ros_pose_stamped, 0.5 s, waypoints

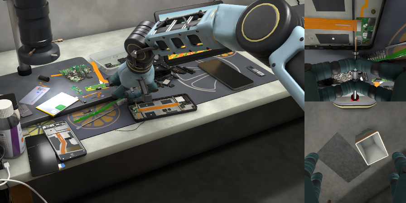R 411 3 61, 0 0 -100, 0 100 0, 112, tips 19 -66 131, 19 66 131, -19 66 131, -19 -66 131. L 511 709 19, 40 29 -87, -59 81 0, 0, tips 19 6 106, 19 -6 107, -19 -6 107, -19 6 107. Camera -311 407 555, 81 24 -54, 29 -96 1
right_pose: {position: {x: 0.4110, y: 0.0027, z: 0.0607}, orientation: {x: 0.001, y: -1.000, z: 0.001, w: 0.001}}
right_gripper: {position: 0.1117}
right_thumb: {thumb_x: 0.0186, thumb_y: -0.0658, thumb_z: 0.1312}
right_index: {index_x: 0.0186, index_y: 0.0657, index_z: 0.1312}
right_middle: {middle_x: -0.0186, middle_y: 0.0657, middle_z: 0.1312}
right_ring: {ring_x: -0.0186, ring_y: -0.0657, ring_z: 0.1312}
left_pose: {position: {x: 0.5106, y: 0.7094, z: 0.0191}, orientation: {x: -0.301, y: 0.918, z: 0.080, w: 0.246}}
left_gripper: {position: 0.0000}
left_thumb: {thumb_x: 0.0185, thumb_y: 0.0065, thumb_z: 0.1065}
left_index: {index_x: 0.0186, index_y: -0.0061, index_z: 0.1067}
left_middle: {middle_x: -0.0186, middle_y: -0.0056, middle_z: 0.1072}
left_ring: {ring_x: -0.0186, ring_y: 0.0060, ring_z: 0.1070}

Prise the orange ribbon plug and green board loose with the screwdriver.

right_pose: {position: {x: 0.4112, y: 0.0030, z: 0.0606}, orientation: {x: 0.001, y: -1.000, z: 0.001, w: 0.001}}
left_pose: {position: {x: 0.5092, y: 0.7065, z: 0.0166}, orientation: {x: -0.301, y: 0.919, z: 0.080, w: 0.240}}
left_thumb: {thumb_x: 0.0185, thumb_y: -0.0020, thumb_z: 0.0991}
left_index: {index_x: 0.0186, index_y: 0.0059, index_z: 0.0967}
left_middle: {middle_x: -0.0186, middle_y: 0.0061, middle_z: 0.0988}
left_ring: {ring_x: -0.0186, ring_y: -0.0080, ring_z: 0.0920}
